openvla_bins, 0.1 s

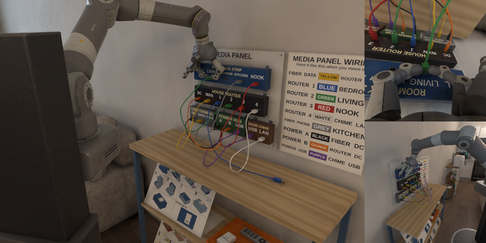R 129 -202 1314, 23 79 57, -78 -19 59, 10, tips 0 -18 157, 30 126 155, 0 16 160, -30 126 156. Base. Camera 582, -3 -95 -33

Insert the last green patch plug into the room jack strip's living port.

129 128 129 128 128 128 0 128 128 128 128 128 128 128 128 128 128 128 128 128 128 128
